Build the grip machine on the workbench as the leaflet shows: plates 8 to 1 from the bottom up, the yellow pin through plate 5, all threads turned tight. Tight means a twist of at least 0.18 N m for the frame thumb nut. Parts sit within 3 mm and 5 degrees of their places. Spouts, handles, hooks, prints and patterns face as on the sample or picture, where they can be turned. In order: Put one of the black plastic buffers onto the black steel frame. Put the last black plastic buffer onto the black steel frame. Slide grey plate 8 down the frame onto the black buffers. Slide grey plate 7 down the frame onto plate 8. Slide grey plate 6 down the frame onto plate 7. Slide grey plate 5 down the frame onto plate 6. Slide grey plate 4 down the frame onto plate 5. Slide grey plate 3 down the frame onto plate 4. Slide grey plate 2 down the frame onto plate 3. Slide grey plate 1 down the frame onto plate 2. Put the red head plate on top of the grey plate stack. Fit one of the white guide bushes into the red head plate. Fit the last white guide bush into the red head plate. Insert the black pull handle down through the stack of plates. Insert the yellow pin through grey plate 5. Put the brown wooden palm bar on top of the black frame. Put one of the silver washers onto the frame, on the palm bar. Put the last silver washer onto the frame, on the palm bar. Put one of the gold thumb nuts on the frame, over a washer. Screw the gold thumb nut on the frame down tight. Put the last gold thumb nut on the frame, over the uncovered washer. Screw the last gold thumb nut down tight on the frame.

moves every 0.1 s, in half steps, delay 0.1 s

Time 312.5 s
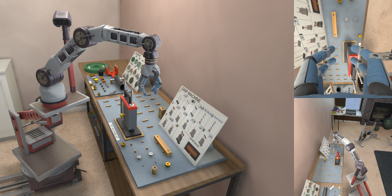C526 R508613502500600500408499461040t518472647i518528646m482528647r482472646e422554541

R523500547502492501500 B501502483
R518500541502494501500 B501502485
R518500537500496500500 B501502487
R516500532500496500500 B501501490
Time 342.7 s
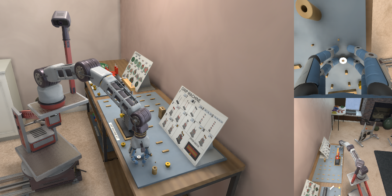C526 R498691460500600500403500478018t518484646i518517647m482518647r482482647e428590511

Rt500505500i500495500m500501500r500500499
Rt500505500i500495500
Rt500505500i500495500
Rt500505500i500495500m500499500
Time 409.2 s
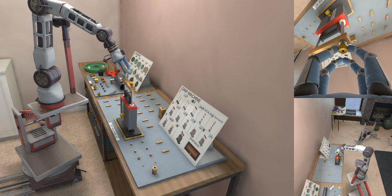C526 R475606550550587493512500599020t518482646i518518647m482505646r482494646e357518568

Rt500507498i500489497m500491496r500509496
Rt500499500i500499500m500499500r500501500
Ri500501500m500501500r500499500
hold
Rt500500499i500501499m500500499r500499499
Rt500499500i500501500m500501500
Rt500495500i500504500m500505500r500495500
Rt500491500i500507499m500511500r500489500
Rt500493501i500505500m500514501r500486501
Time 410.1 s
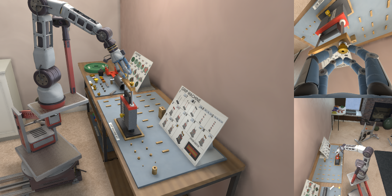C526 R475607550550587493512501599028t518478646i518522647m482509646r482490646e357518568

Rt500497501i500502500m500512501r500488501
Rt500501500i500498500m500508500
Rt500503500i500498500
Rt500503500
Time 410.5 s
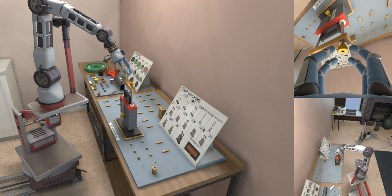C526 R475607550550587493512501599037t518473647i518525647m482521647r482478647e357518568

Rt500503500m500501500
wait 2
R502500501501500509500
R504502500503500520500
R507504498504500534500
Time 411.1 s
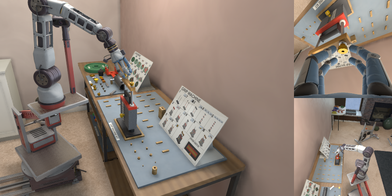C526 R475606550548588494512501599032t518476647i518524647m482523646r482477647e358518568

R507504498505500543500
R509504499507500548500
R510504497507500548500
R510504497505500538500
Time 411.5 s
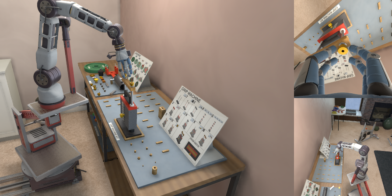C526 R475607549521598497512500599032t518476647i518524647m482523646r482477647e372521566

R506504500502492529500
R501500509501454515500
R499500515500412506500
R494498517500390500500
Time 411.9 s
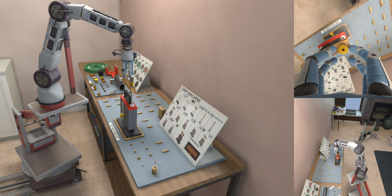C526 R476608549500600500507500600032t518476647i518524647m482523646r482477647e385525564

R494500515500386500500
R489500513501384498500
R489500513500392500500t500502500i500498500m500499500r500502500
R491500507500430500500t500505500i500495500m500495500r500505500
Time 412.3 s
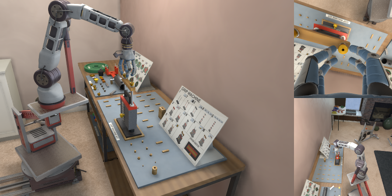C526 R475608553500600500427500568032t518476647i518524647m482523646r482477647e384524565

R497500503500472500500i500495500
Rt500505500i500495500m500495500r500505500
Rt500501500i500495500m500495500r500505500
Ri500499500m500495500r500505500
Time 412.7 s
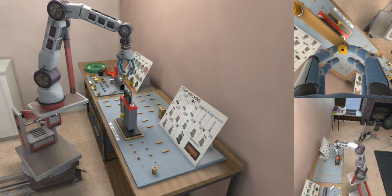C526 R473608554500600500409500542024t518480647i518520647m482519646r482481647e382524565

Rt500505498i500494498m500496498r500504498
Rt500511496i500487495m500490496r500510495
Rt500515494i500480491m500484492r500516492
Ri500480492
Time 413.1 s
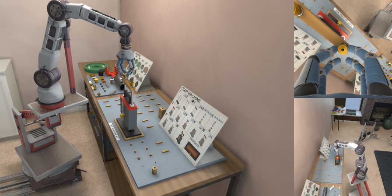C526 R473608554500600500410500543022t518481647i518518647m482513645r482488645e382524565

R503500499500508500500t500515494i500479492r500510496
R507500494500548500500m500492497
R512500490500594500500
R511500487500616500500t500514495
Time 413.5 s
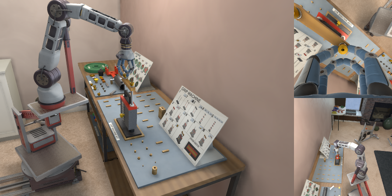C526 R474608553500600500416500555020t518482646i518518646m482506642r482495642e383524565

R508500484500620500500
R505500482500622500500
R503500482500622500500
R498500482500622500500
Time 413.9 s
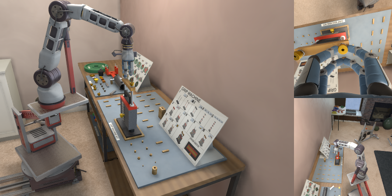C526 R476608550500600500486500599020t518482646i518518647m482506642r482495642e385525564

R494500483500622500500
R489500483500622500500
R488500487500622500500
R485500490500622500500
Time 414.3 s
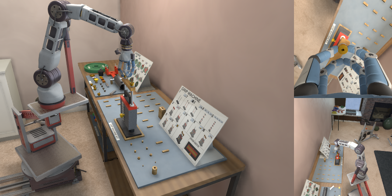C526 R475608547500600500567500574020t518482646i518518647m482506642r482495642e384525563

R483500494499622502500
R482500497499622502500
R482500502500620500500
R483500504500620500500
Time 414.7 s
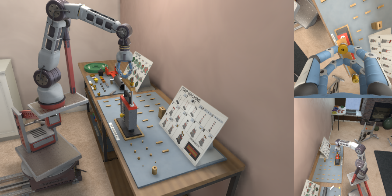C526 R471608546499600500600501495020t518482646i518518647m482506642r482495642e382524563

R484500509500622500500
R487500512500622500500
R488500515500622500500
R494500517500622500500
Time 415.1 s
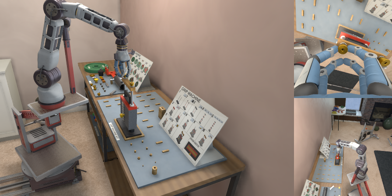C526 R468608547500600500561500420020t518482647i518518647m482506642r482495642e378523564

R497500518500622500500
R500500517500622500500
R504500517500622500500
R509500516500622500500
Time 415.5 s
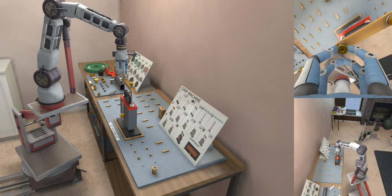C526 R467608551500600500478500403020t518482647i518518647m482506642r482495642e377522565

R512500513500622500500
R515500510500622500500
R516500508500614500500
R509500504500574500500
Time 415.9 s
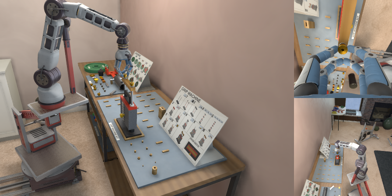C526 R470608554500600500411500455020t518482647i518518647m482506642r482495642e379523566

R504500501
hold
R500500500500500500500
Rt501511496i499484494m500494498r500506498
Rt500504499i500494498m500498499r500502499
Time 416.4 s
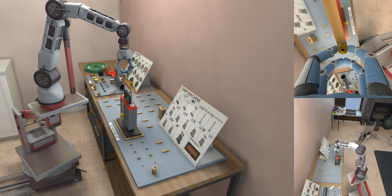C526 R471608554500600500401500486020t518482647i518518647m482506642r482495642e380523566

Rt500499500i500501500m500501500r500499500
hold
Rt500499500m500501500r500499500
Ri500501500m500501500r500499500
Rt500497500i500503500m500503500r500497500
Rt500494499i500506499m500509501r500490501
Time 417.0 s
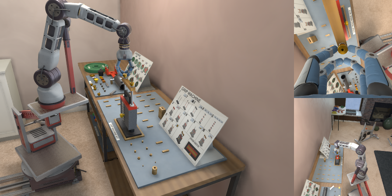C526 R471608554500600500401500486025t518480647i518520647m482508643r482492643e380523566

Ri500504500m500512503r500488503
Rt500498500i500502500m500511503r500488503
R498500499500492500500t500501500m500508502
R493500497500452500500i500499500r500495501
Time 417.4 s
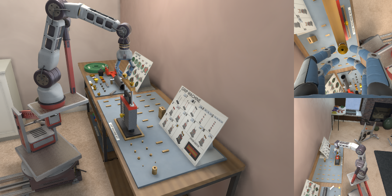C526 R471608554500600500401500485034t518475646i518524647m482520646r482481645e380523566

R487500495500406500500m500503501r500497501
R484500492500384500500
R485500488500378500500
R489500485500378500500
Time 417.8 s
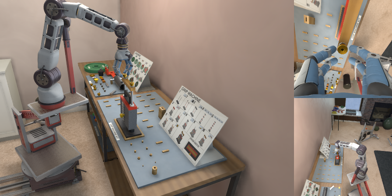C526 R468608553500600500430500428032t518476646i518524647m482523647r482477646e378523565

R494500483500378500500
R498500482500378500500
R501500481500378500500
R505500482500378500500
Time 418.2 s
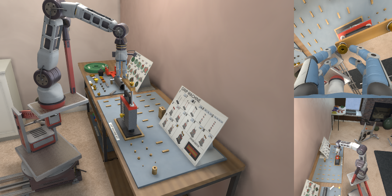C526 R467608549500600500511500401032t518476646i518524647m482523647r482477646e377522565

R508500484500378500500
R514500486500378500500
R515500489500378500500
R517500494500376500500
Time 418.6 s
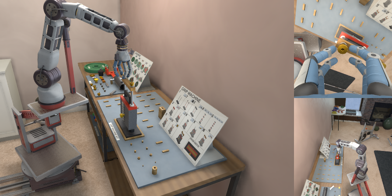C526 R469608546500600500584500445032t518476646i518524647m482523647r482477646e379523564

R519500496500376500500
R519500501500378500500
R518500505500378500500
R516500508500378500500
